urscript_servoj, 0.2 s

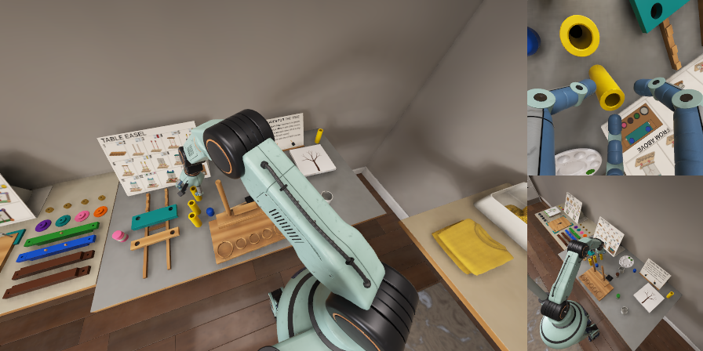R joints -29 53 78 16 29 -14, 563 370 883, 17 29 -94, 84 45 29, 50, tips 0 -33 146, 28 16 146, -29 16 147. Torso joints 318. Base. Head -17 53. Camera 40 188 1562, 58 -18 -79, -30 -96 0
servoj([-0.5119, 0.9314, 1.3564, 0.2763, 0.5132, -0.2364])
rq_move(166)
set_thumb([0.000, -0.033, 0.146])
set_index([0.028, 0.016, 0.146])
set_middle([-0.029, 0.016, 0.147])
set_torso([0.318])
set_base([0.000, 0.000, 0.0000])
set_head([-0.2998, 0.9183])

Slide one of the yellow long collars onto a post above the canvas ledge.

servoj([-0.5106, 0.9782, 1.3451, 0.2961, 0.4775, -0.2595])
set_base([0.000, 0.000, -0.0001])
set_head([-0.2985, 0.9183])
